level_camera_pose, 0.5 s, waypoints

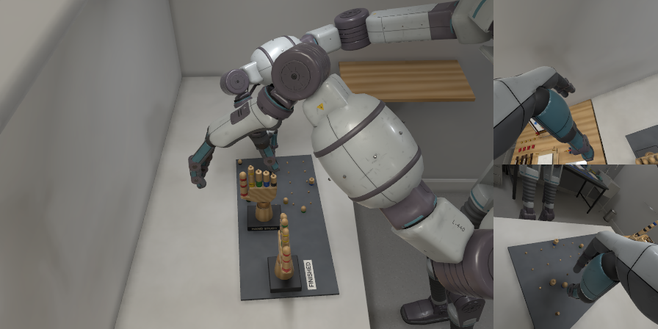R 2 1089 1201, -1 100 -1, 64 0 -77, 15, tips 21 33 153, 23 83 155, 9 54 93. L -52 646 656, 0 100 0, 99 0 13, 119, tips 22 14 152, 30 -130 154, 6 -130 154. Base. Camera 1215, -4 69 72, 100 5 0
R500772550499600499564500423015t500500500i500500500m500500500 L487661414500600500599500513119t500500500i500500500m500500500 B500500500

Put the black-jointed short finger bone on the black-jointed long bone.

R506788553499600499574501433015i500499500
